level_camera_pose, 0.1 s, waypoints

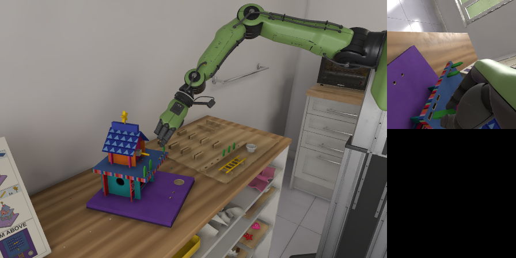R -84 397 815, -41 90 10, -27 -2 -96, 2, tips 15 33 125, 16 57 125, 7 44 71, -10 40 63. Base. Camera 1439, 1 39 92, 100 -3 0
R479599454459590510473498404002t500500500i500500500m500500500r500500500 B500500500

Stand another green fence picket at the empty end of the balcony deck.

R479599454459590510473498404000t500504500i500497499 B501500500
